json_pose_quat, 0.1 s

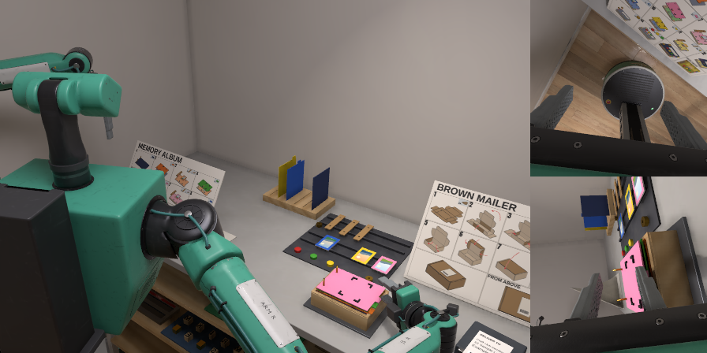R 283 -663 105, 84 50 -22, -11 -23 -97, 42. L 454 211 394, 0 0 -100, 0 -100 0, 110. Base. Camera -703 -574 893, 87 20 -44, 22 -98 0
{"right": {"position": [0.283, -0.663, 0.105], "rotation": [0.520, -0.704, 0.335, -0.349], "gripper": 0.042}, "left": {"position": [0.454, 0.211, 0.394], "rotation": [0.000, -1.000, 0.000, 0.001], "gripper": 0.110}, "base": [0.000, 0.000, 0.000]}

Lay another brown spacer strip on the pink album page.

{"right": {"position": [0.284, -0.663, 0.108], "rotation": [0.518, -0.706, 0.335, -0.349]}, "left": {"rotation": [0.000, -1.000, 0.000, 0.002]}}
